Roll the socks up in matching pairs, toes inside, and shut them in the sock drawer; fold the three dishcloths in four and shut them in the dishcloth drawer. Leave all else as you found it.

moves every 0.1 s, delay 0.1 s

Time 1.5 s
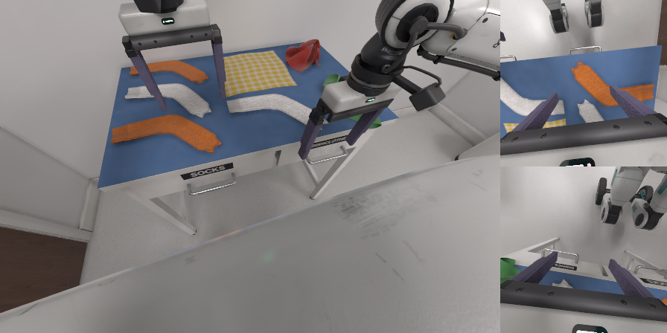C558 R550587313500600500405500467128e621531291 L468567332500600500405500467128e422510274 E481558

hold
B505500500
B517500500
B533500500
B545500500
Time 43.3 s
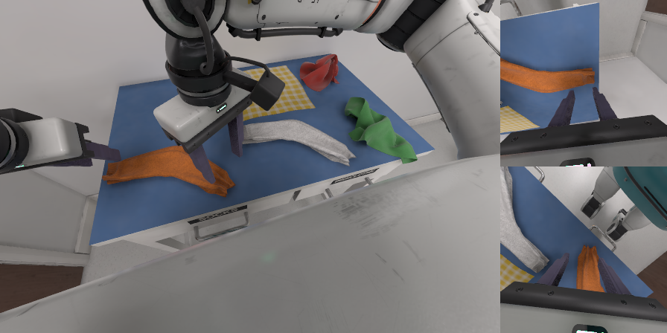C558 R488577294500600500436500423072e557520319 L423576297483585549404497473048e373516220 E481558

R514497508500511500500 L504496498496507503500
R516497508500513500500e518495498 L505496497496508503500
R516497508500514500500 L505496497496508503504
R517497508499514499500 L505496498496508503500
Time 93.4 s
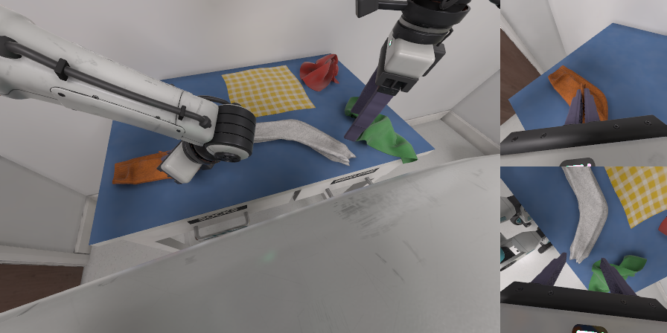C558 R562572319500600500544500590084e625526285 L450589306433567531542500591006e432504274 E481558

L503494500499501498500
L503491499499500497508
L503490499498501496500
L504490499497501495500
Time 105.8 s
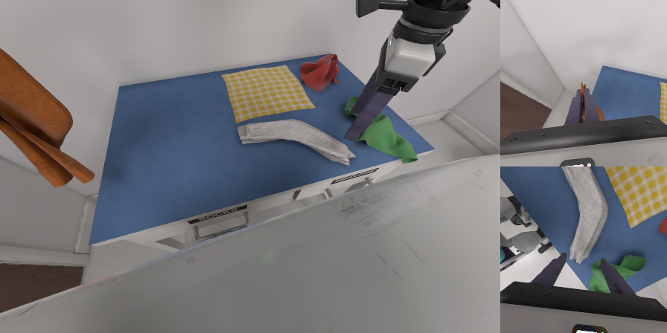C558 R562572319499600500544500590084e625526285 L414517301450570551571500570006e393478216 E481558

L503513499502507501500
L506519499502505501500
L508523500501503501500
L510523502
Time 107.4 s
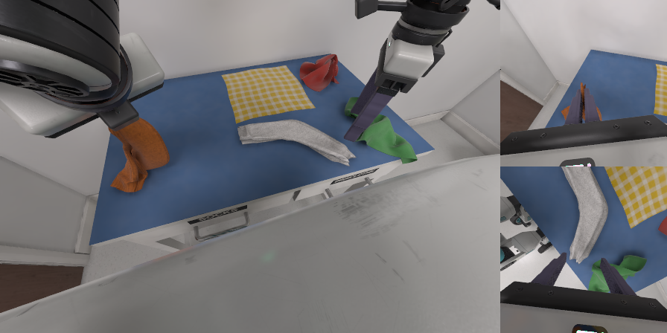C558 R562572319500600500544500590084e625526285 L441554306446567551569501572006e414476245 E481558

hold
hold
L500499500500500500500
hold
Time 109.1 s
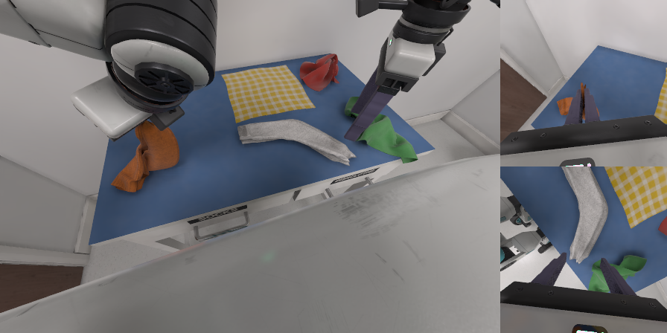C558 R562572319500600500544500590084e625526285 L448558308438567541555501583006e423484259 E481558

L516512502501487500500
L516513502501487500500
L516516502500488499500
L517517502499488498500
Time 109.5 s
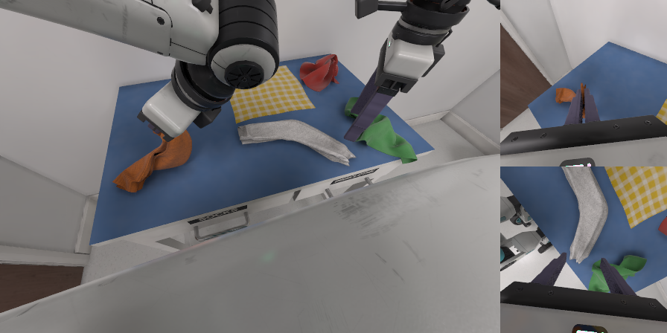C558 R562572319500600500544500590084e625526285 L455564309431567527537500593006e436491268 E481558

L518518501500488498500
L517518500500489498500
L514516500500491499500
L511512500500493499500
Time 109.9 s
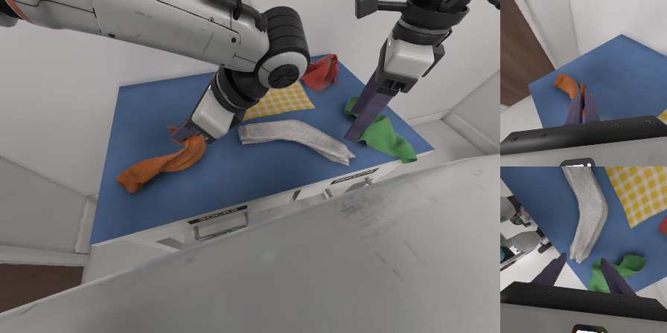C558 R562572319500600500544500590084e625526285 L462572309429569514519500598006e446498273 E481558

L506506500e503510504
hold
hold
hold
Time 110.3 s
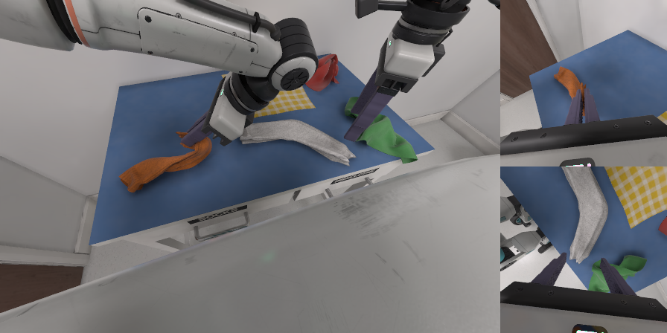C558 R562572319500600500544500590084e625526285 L465575309429570509513500599006e449503275 E481558

L501503494500506500500e499491496
L501505487500512500500e498482492
L501506482500515500500e494483492
L501508482499515499500e492489494
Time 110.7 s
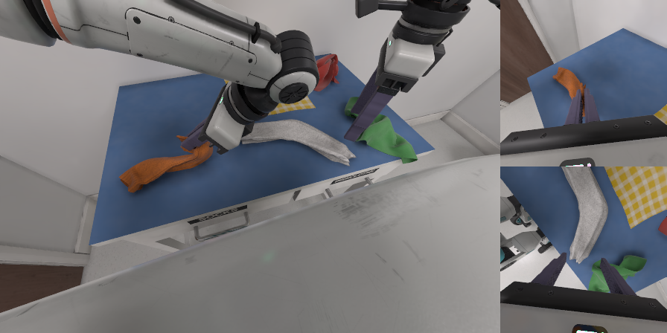C558 R562572319500600500544500590084e625526285 L466576306430569516522500597006e448499273 E481558

L501509484499514499500
L502509485499512499500
L502510486498510498500
L502510488499509498500
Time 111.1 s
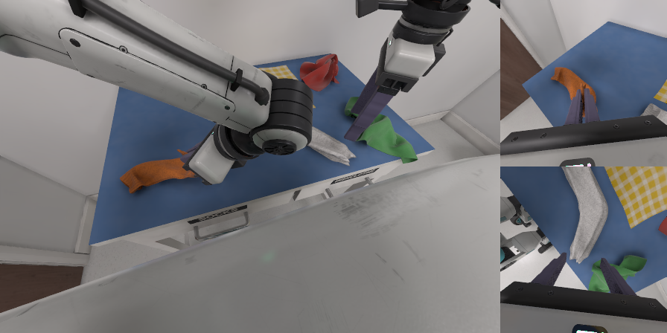C558 R562572319500600500544500590084e625526285 L466580299436570531543500590006e445495271 E481558

L501509490499508499500
L501506492499506499500
L501504496499503499500
hold
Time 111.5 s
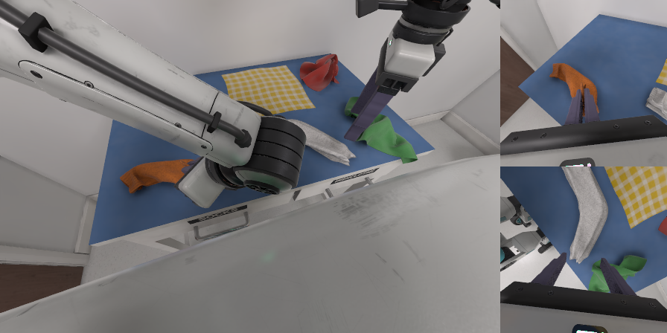C558 R562572319500600500544500590084e625526285 L467584294442572537554500584006e443495271 E481558

L500500500
hold
hold
L504501498
L508502496
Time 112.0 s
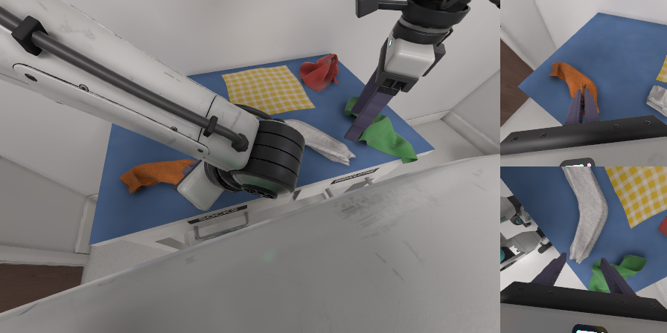C558 R562572319500600500544500590084e625526285 L467584294442573537554500584006e443495271 E481558

L509503495499500499500
L508504495
L507506495
L506507497
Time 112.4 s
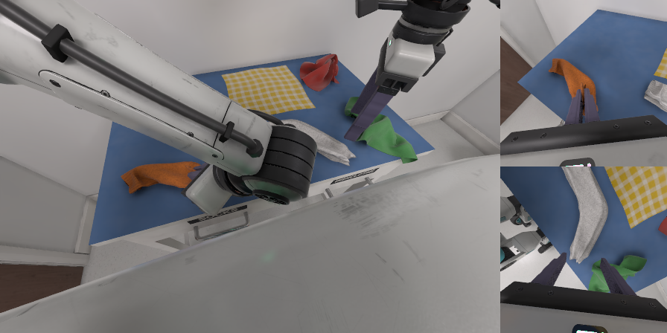C558 R562572319500600500544500590084e625526285 L471585292443573537554500584006e446496272 E481558

L504507498
L502506499
hold
L500501500
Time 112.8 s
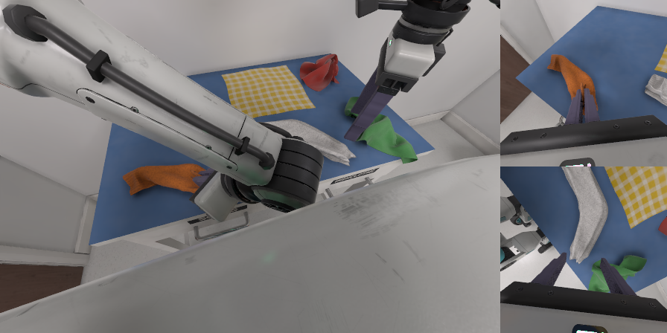C558 R562572319500600500544500590084e625526285 L472588291443573537554500584006e448498273 E481558

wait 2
L500500500500500500540
L501500500500500500540
L501500500500500500540
L500500500500500500540
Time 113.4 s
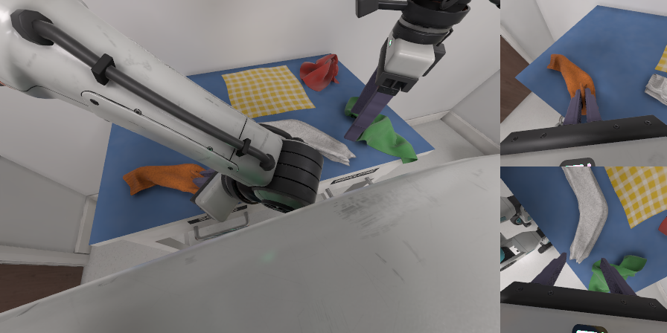C558 R562572319500600500544500590084e625526285 L473589291443573537554500584021e448498273 E481558

L499500500500500500540
L500500500500500500540
L500500500500500500540
L500500500500500500523
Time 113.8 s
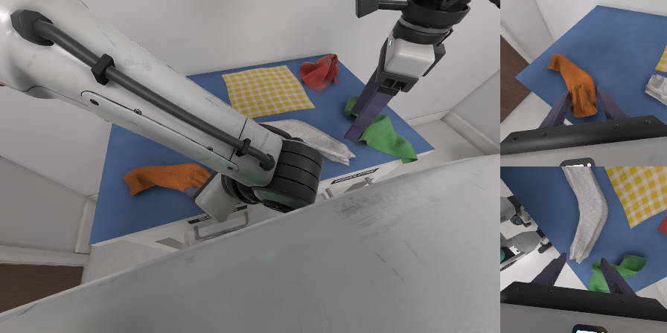C558 R562572319500600500544500590084e625526285 L473589291443573537554500584076e448498273 E481558

hold
hold
hold
Le494509505
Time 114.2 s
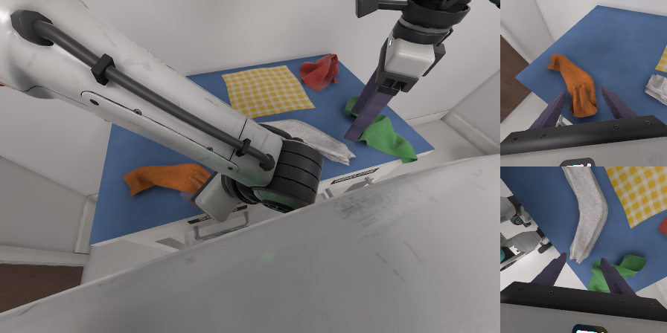C558 R562572319500600500544500590084e625526285 L473589291443573537554500584088e448498273 E481558

Le490517508
L500501500e492516507
L502504498e501508503
L504507497e508502501
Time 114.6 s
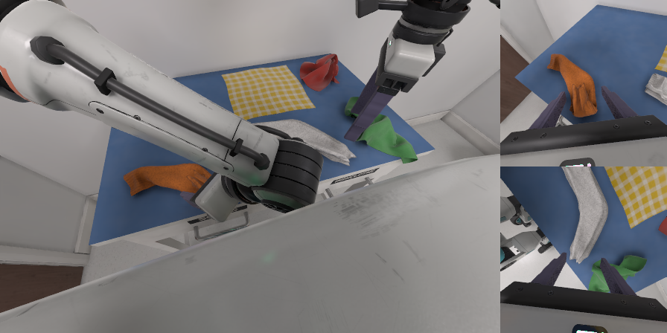C558 R562572319500600500544500590084e625526285 L473589291443574537554500584088e445504275 E481558

L504508496e509502501
L504508496e507503501
L503505498
hold
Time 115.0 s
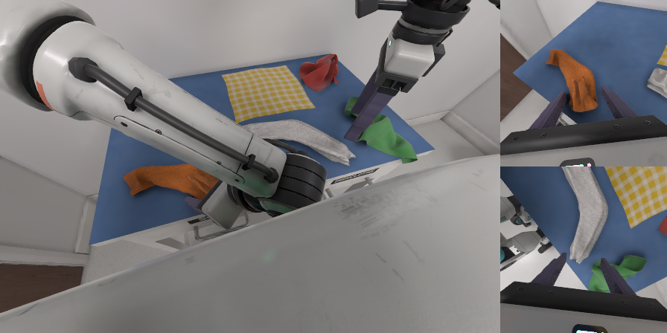C558 R562572319500600500544500590084e625526285 L474592289443573537554500584088e449505276 E481558

hold
L500500499500500500497
L501500499
L502500499e498507503
hold
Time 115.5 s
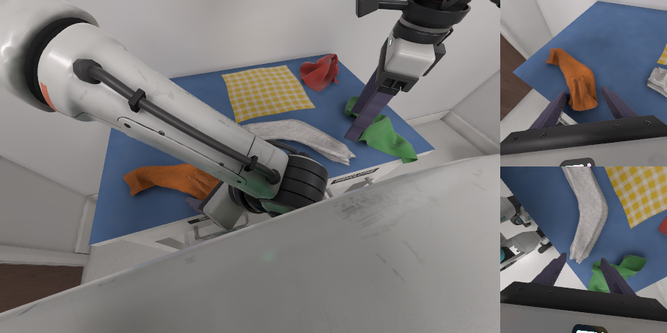C558 R562572319500600500544500590084e625526285 L475592289443573537554500584088e449505276 E481558

L500500500500500500497
L500500500
L500500500500501500497
hold
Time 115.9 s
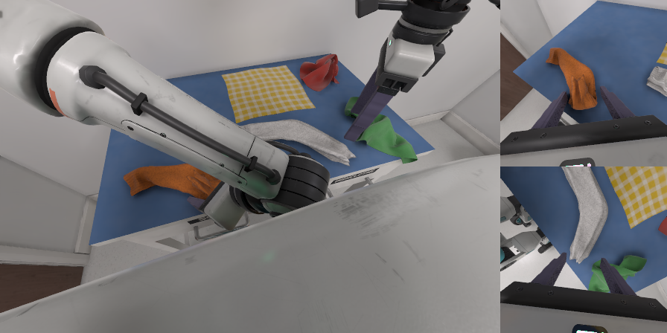C558 R562572319500600500543500590084e625526285 L475592289443573537554500584082e449507277 E481558

L500500500500500500497
hold
L500500500500500500497
hold
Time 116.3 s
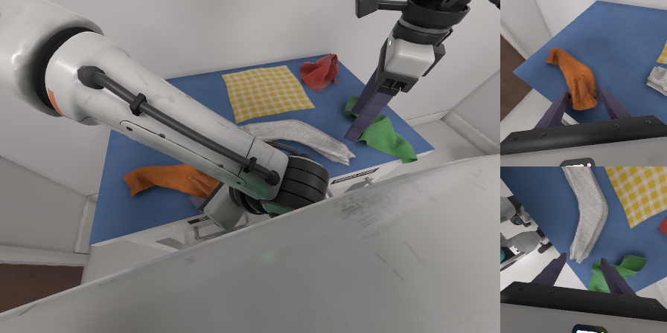C558 R562572319500600500544500590084e625526285 L475592289443573537555500584076e449507277 E481558

L500500500500500500497
hold
L500500500500500500497
hold
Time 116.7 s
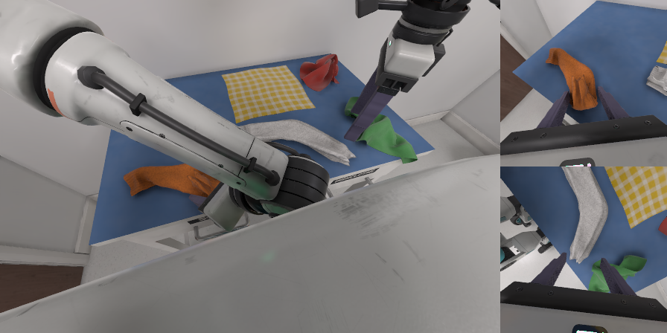C558 R562572319500600500544500590084e625526285 L475592289443573537555500584070e449507277 E481558

L500500500500500500497
hold
L500500500500500500497
hold
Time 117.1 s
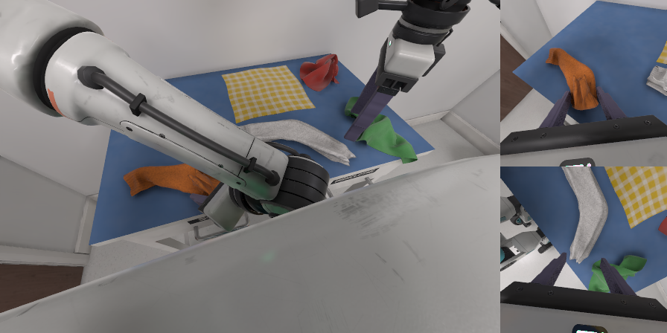C558 R562572319500600500544500590084e625526285 L475592289443573537555500584064e449507277 E481558

L500500500500500500497
hold
L500500500500500500497
hold
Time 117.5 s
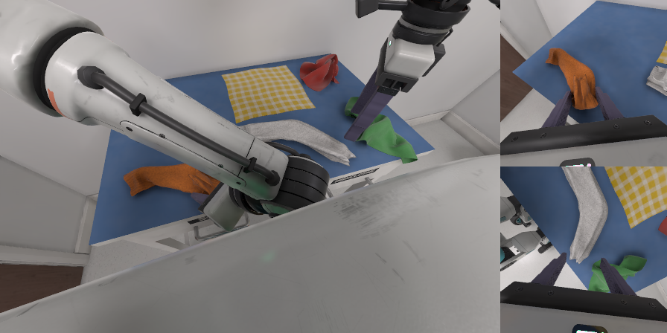C558 R562572319500600500544500590084e625526285 L475592289443573537555501584058e449507277 E481558

L500500500500500500497
hold
L500500500500500500497
hold
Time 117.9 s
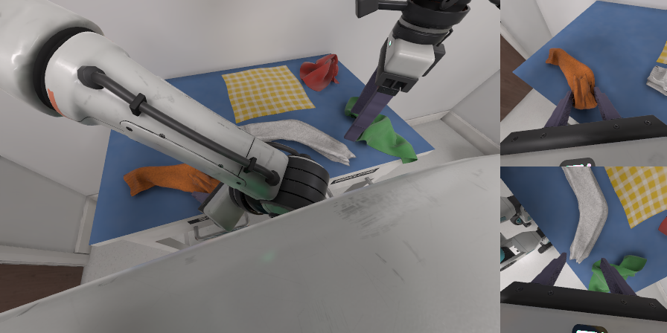C558 R562572319500600500544500590084e625526285 L475592289443573537555500584052e449507277 E481558

L500500500500500500497
hold
L500500500500500500497
hold
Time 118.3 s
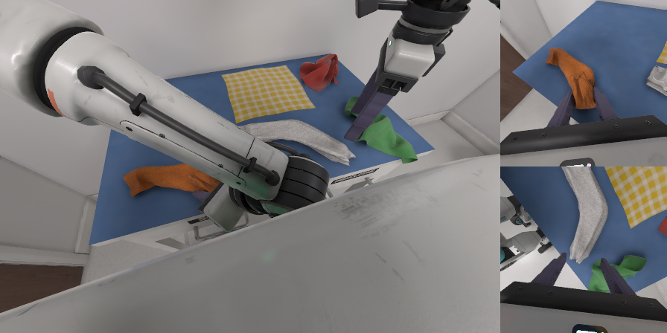C558 R562572319500600500544500590084e625526285 L475592289443573537555500584046e449507277 E481558

L500500500500500500497
hold
L500500500500500500497
hold
